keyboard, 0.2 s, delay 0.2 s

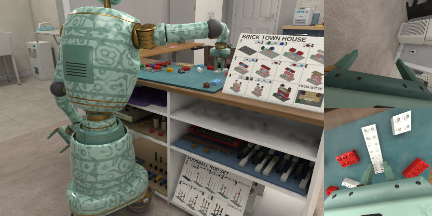R 348 332 1539, 0 100 -1, 78 -1 -63, 29. L -687 786 1422, -76 64 -12, -65 -72 26, 110. Base. Camera 1148, 0 36 93, 100 1 0

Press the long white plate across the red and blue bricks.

-
